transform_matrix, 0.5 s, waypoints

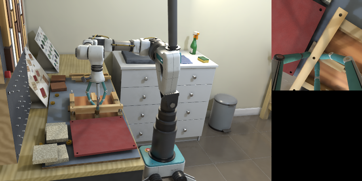R 488 160 91, -1 5 -100, 0 -100 -5, 22, tips 0 -25 199, 11 8 197, -11 8 197. Base. Camera 632 1401 784, -25 -87 -43, -97 24 7
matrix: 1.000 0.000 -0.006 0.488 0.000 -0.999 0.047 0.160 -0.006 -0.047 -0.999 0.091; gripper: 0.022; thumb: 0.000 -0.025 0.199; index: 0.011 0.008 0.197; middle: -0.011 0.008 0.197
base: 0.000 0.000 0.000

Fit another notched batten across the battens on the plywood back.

matrix: 1.000 0.000 -0.001 0.488 0.000 -0.999 0.049 0.160 -0.001 -0.049 -0.999 0.087; gripper: 0.007; thumb: 0.000 -0.008 0.194; index: 0.011 -0.003 0.196; middle: -0.012 -0.002 0.195
